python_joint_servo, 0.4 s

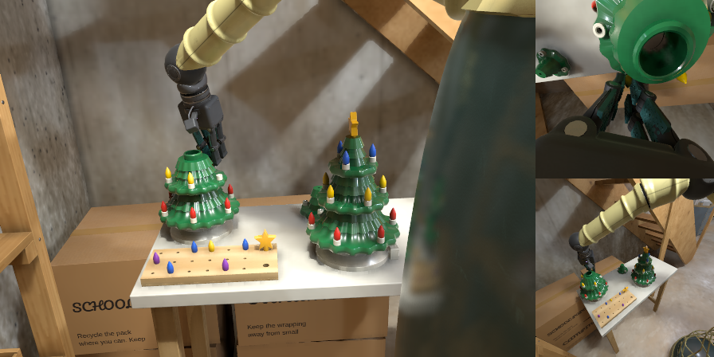R joints 120 -11 14 60 -29 -56 83, 985 -29 171, 20 -24 -95, 79 62 1, 12. Torso joints 621. Base. Camera -21 276 504, 85 -37 -36, -42 -91 -6
arm.servo_j([2.100, -0.186, 0.242, 1.042, -0.502, -0.977, 1.452])
arm.gripper.move(0.012)
torso.move(0.621)
base.move(0.000, 0.000, 0.000)

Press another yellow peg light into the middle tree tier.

arm.servo_j([2.099, -0.188, 0.241, 1.035, -0.499, -0.991, 1.448])
arm.gripper.move(0.027)
